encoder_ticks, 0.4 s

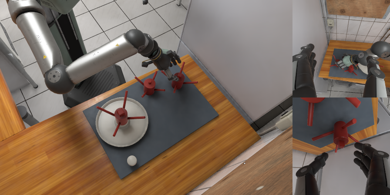R joints 72 39 -66 102 -68 -29 20, 661 -97 1016, 55 30 -78, -47 88 0, 65, tips 0 -43 145, 23 41 147, 0 40 147, -23 40 147. L joints 141 33 -101 132 -56 -20 -104, 526 -15 1313, 79 -44 -42, -49 -87 -1, 126, tips 0 76 145, 23 -74 147, 0 -74 147, -23 -74 147. Torso joints 756. Base. Camera 757 -650 1846, -16 40 -90, 89 45 4
2870,2489,1295,3208,1274,1714,2276,65,0,-43,145,23,41,147,0,40,147,-23,40,147,3653,2421,902,3554,1405,1815,869,126,0,76,145,23,-74,147,0,-74,147,-23,-74,147,756,0,0,2048

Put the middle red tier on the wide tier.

2832,2471,1274,3160,1345,1695,2210,63,0,-41,145,23,39,147,0,38,147,-23,38,147,3653,2421,902,3554,1405,1815,868,126,0,76,145,23,-74,147,0,-74,147,-23,-74,147,756,0,0,2048
